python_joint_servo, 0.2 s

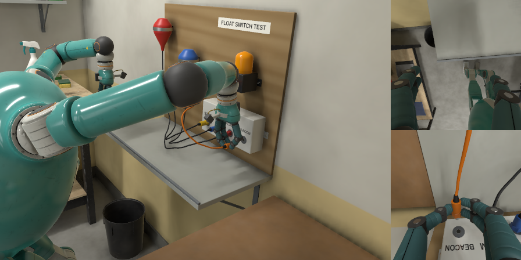R joints 133 68 -103 90 108 -74 -52, 588 -215 117, 16 3 -99, -13 99 1, 11, tips 0 -13 144, 12 15 146, -12 15 146. L joints 74 96 -22 135 -66 101 -25, 335 285 129, 0 0 -100, 0 -100 0, 126, tips 0 75 145, 12 -74 147, -12 -74 147. Torso joints 404. Base. Camera 18 -983 545, 46 80 -38, 87 -49 4
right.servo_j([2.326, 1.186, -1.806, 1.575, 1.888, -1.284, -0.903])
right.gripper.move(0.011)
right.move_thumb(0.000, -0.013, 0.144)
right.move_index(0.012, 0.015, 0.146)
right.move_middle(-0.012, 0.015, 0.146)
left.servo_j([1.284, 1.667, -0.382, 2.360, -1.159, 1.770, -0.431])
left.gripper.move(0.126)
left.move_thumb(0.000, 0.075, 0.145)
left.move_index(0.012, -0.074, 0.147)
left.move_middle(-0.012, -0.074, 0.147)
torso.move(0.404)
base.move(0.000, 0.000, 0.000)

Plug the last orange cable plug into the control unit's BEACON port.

right.servo_j([2.322, 1.185, -1.803, 1.569, 1.889, -1.281, -0.913])
right.gripper.move(0.000)
right.move_thumb(0.000, 0.017, 0.126)
right.move_index(0.012, -0.012, 0.133)
right.move_middle(-0.012, -0.010, 0.134)
